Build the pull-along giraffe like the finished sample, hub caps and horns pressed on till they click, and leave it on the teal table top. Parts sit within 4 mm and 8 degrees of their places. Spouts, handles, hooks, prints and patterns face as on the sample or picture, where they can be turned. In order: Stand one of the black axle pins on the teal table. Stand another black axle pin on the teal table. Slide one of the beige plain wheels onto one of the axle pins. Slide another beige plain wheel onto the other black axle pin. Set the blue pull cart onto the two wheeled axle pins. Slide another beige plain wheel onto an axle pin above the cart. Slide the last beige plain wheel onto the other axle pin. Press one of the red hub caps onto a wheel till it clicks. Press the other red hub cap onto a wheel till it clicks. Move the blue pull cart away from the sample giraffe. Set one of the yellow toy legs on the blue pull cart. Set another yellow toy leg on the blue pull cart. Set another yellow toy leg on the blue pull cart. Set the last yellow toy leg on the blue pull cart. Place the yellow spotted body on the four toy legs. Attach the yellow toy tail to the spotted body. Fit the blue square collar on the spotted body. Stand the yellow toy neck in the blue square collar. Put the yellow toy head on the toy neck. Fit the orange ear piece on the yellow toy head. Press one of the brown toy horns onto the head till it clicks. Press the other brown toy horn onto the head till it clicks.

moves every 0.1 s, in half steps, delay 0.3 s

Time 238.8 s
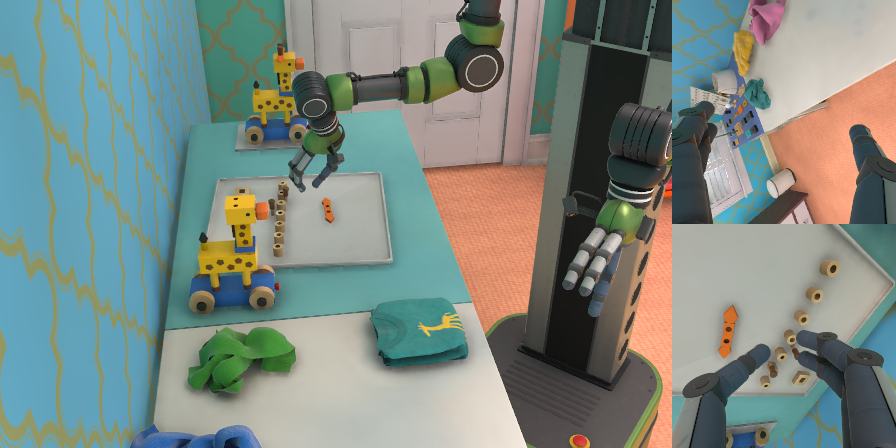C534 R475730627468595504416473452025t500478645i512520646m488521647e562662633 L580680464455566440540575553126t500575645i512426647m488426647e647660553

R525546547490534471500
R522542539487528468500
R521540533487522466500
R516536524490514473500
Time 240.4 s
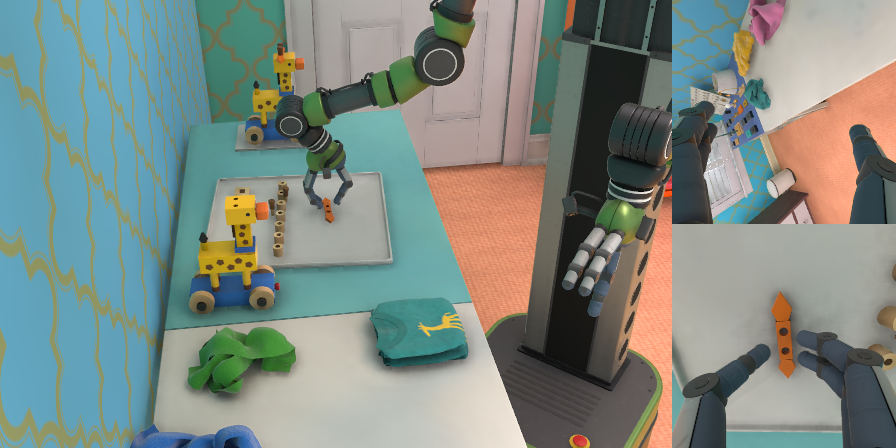C534 R483751641500600500401500486025t500478645i512520646m488521647e544659635 L580680464455566440540575553126t500575645i512426647m488426647e647660553

Rt500505500i500495500m500494500
Rt500505500i500495500m500494500
Rt500505500i500495500m500494500
Rt500505498i500497499m500496498
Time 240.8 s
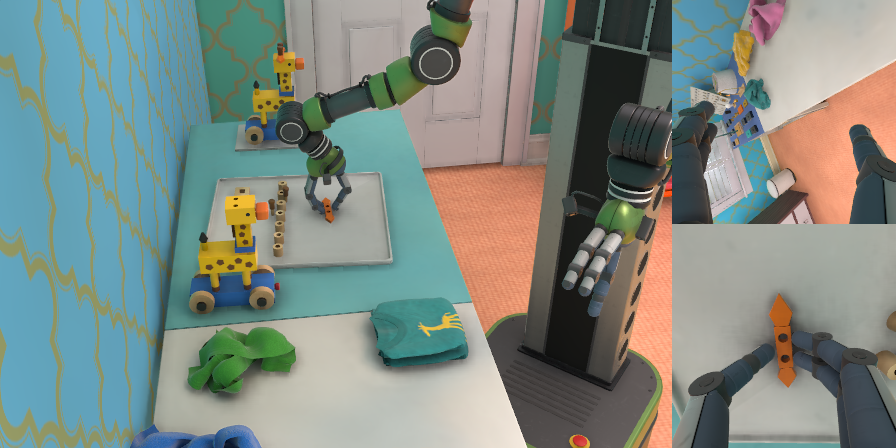C534 R483754641500600500401500486013t500484646i512515647m488514647e542658635 L580680464455566440540575553126t500575645i512426647m488426647e647660553

R502500502t500514493i500490495m500489494
Rt500522488i500483492m500482491
Rt500522488i500482491m500481491
Rt500515492i500489495m500488495
R502504500500500498500m500487494
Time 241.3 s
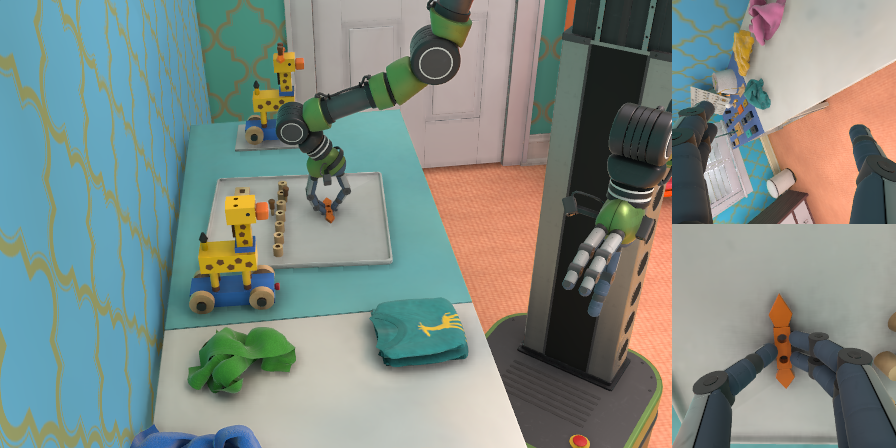C534 R483753641500600500401500486001t500491643i512509644m488509645e543658635 L580680464455566440540575553126t500575645i512426647m488426647e647660553

Rt500516491i500488494
Rt500517491m500486494
hold
R504500501
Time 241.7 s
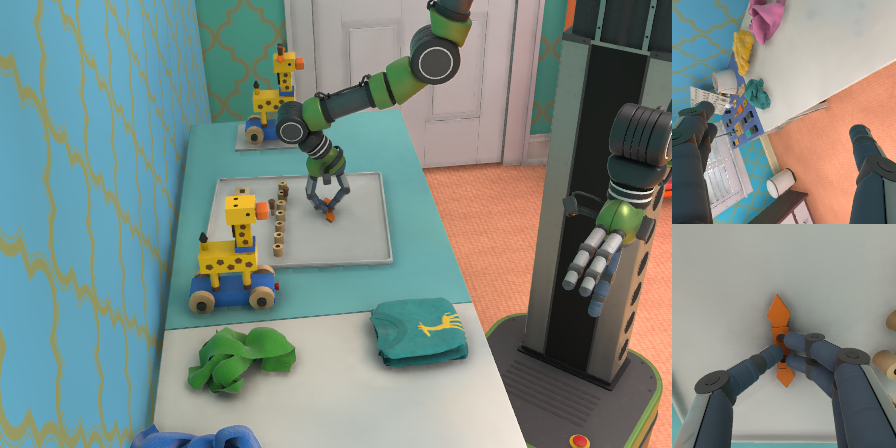C534 R483753641500600500401500486001t500490643i512509644m488509645e542658635 L580680464455566440540575553126t500575645i512426647m488426647e647660553

R504486499500498502500
R502468500501496504500t500518490i500487494m500485493
R502450498500488514500
R502440498501478522500
R503438493504468524500
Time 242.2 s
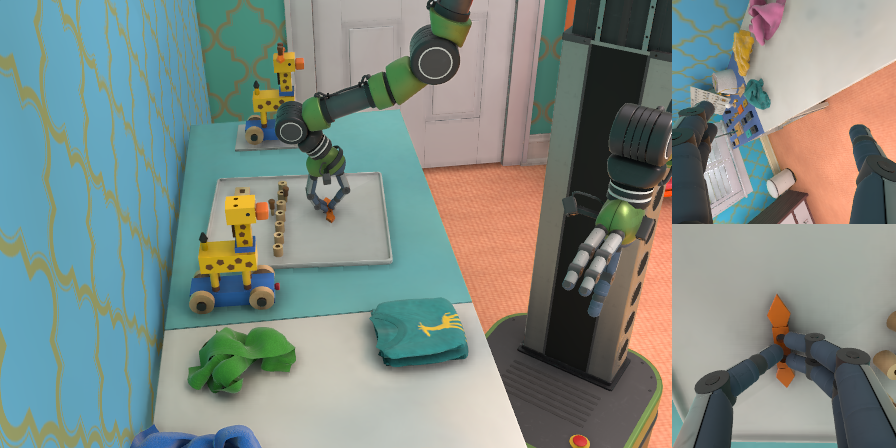C534 R483751641499600500401499485001t500491643i512509644m488509645e544659635 L580680464455566440540575553126t500575645i512426647m488426647e647660553

R501440492505462521500
R498442488507458517500
R496446486508456515500
R493446483508454511500
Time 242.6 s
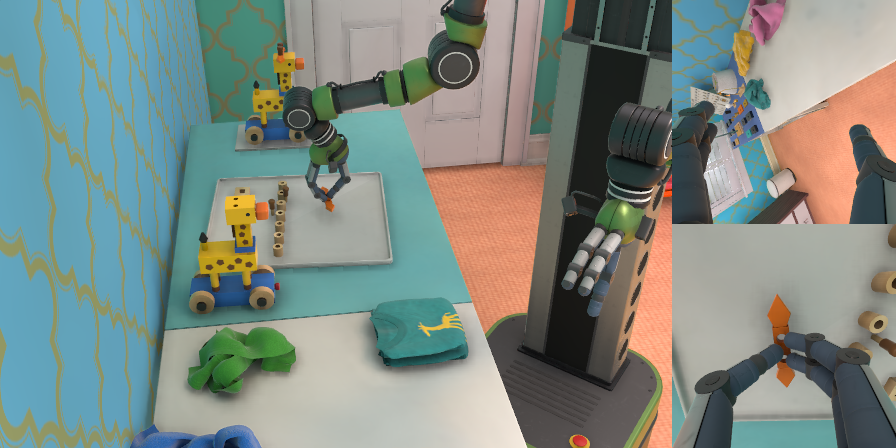C534 R482742640488599501405489472001t500491643i512509644m488509645e557661634 L580680464455566440540575553126t500575645i512426647m488426647e647660553

R493446481509454509500
R491446479509454505500
R490448475509454503500
R486448474508454501500
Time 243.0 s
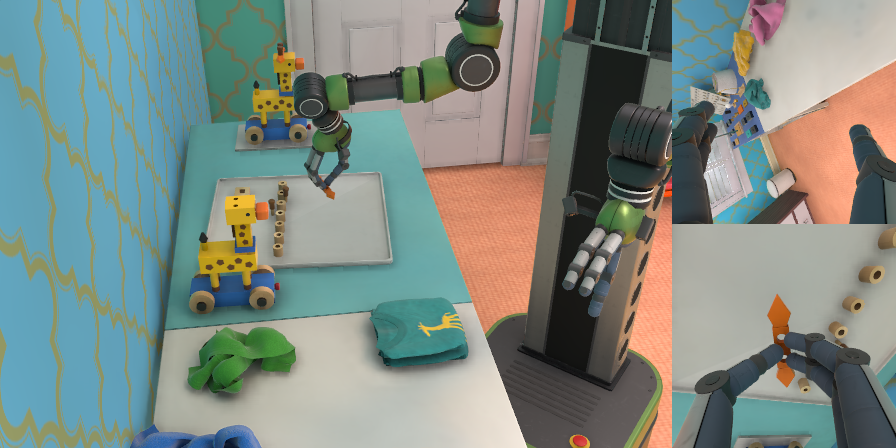C534 R481733637480598501417483447001t500491643i512509644m488509645e564662634 L580680464455566440540575553126t500575645i512426647m488426647e647660553

R486450472508452501500
R483452470508452499500
R483454468508452497500
R483456464508454497500
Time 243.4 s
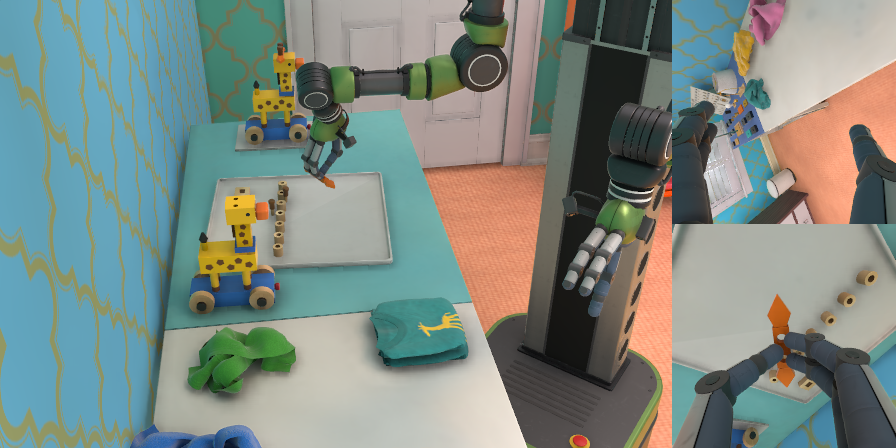C534 R479723633478598500436485425001t500491643i512509644m488509645e565662633 L580680464455566440540575553126t500575645i512426647m488426647e647660553

R482456462508454497500
R482458462508454497500
R480460463508454497500
R480462461508452497500
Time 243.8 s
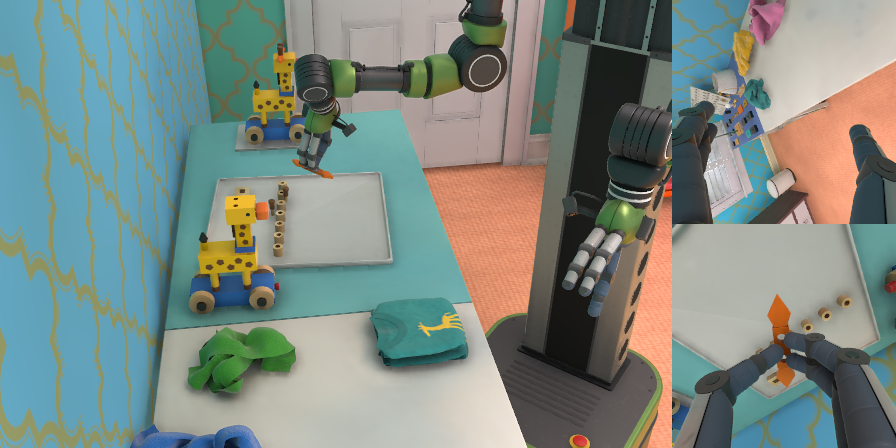C534 R476716627480598498460490409001t500491643i512509644m488509645e563662633 L580680464455566440540575553126t500575645i512426647m488426647e647660553

R480464459508452497500
R480466459506452497500
R479466457506454497500
R477468457506454497500
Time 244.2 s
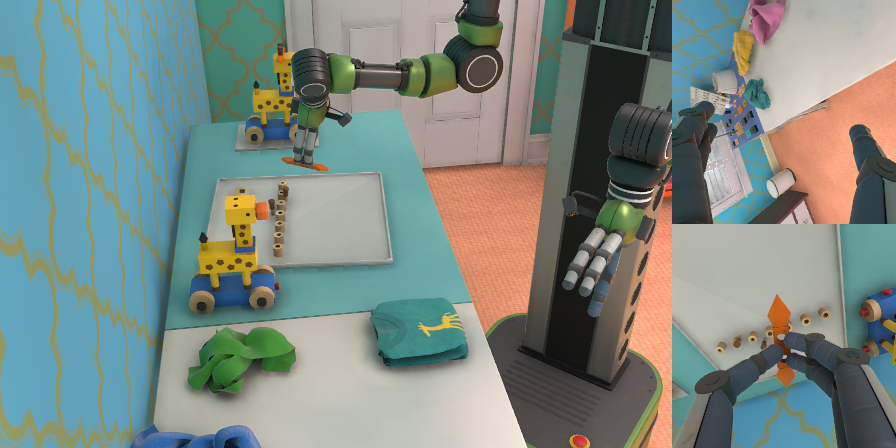C534 R472709620483599498487495401001t500491643i512509644m488509645e560662631 L580680464455566440540575553126t500575645i512426647m488426647e647660553

R477468455506452497500
R477472455506452497500
R477472453506452497500
R477474453506454497500
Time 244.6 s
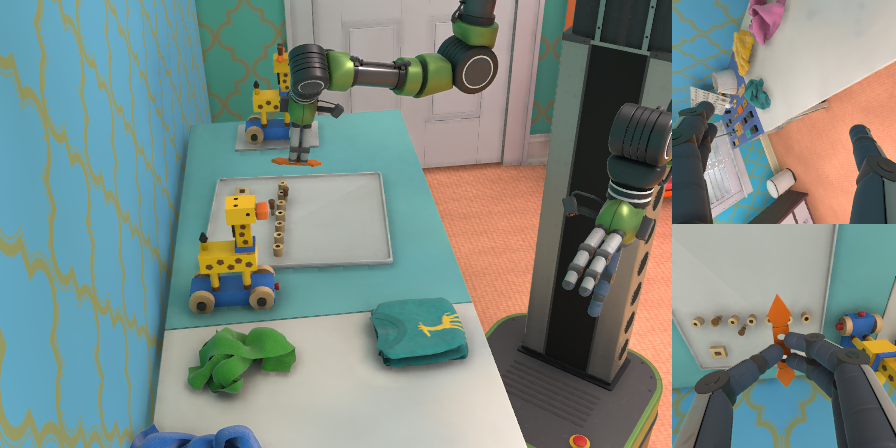C534 R467703611486599497519500402001t500491643i512509644m488509645e557661629 L580680464455566440540575553126t500575645i512426647m488426647e647660553

R477474453506452497500
R477474453504452497500
R477476453504452497500
R477478453504454497500
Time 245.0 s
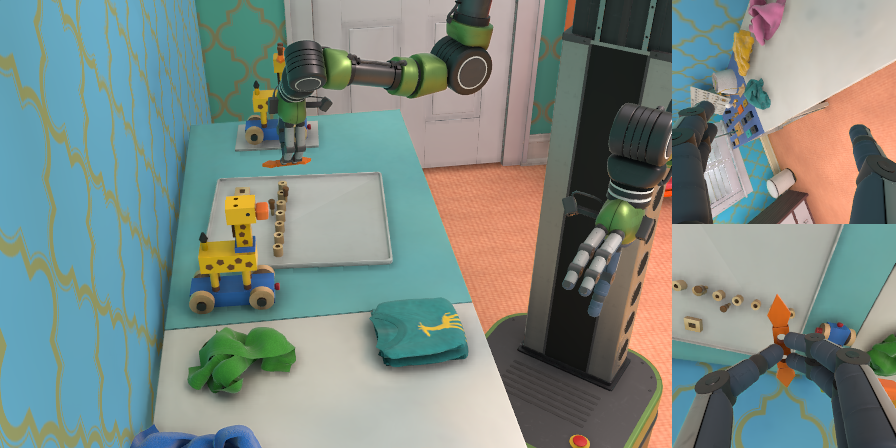C534 R464699604489599497543502410001t500491643i512509644m488509645e553660626 L580680464455566440540575553126t500575645i512426647m488426647e647660553

R475480453506454497500
R476482451504452497500
R474480449504452497500
R474482449504452497500
